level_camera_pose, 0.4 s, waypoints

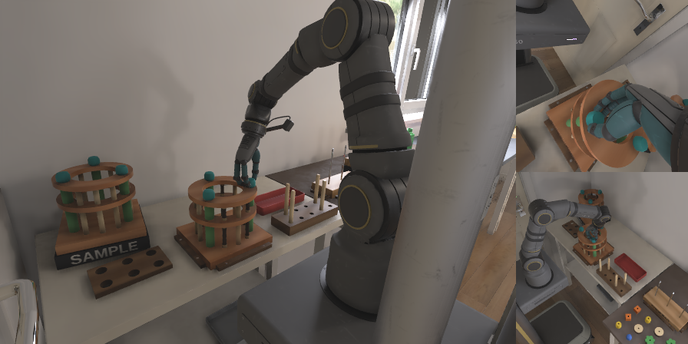R -12 270 679, 13 98 17, -58 22 -79, 20, tips 13 23 104, 20 55 106, 5 56 105. Base. Camera 442, 1 34 94, 100 -3 0
R497567420513598517442522421020t500500500i500500500m500500500 B500500500

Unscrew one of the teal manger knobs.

R497568420494598520531521407005t500514496i499491497m501494498
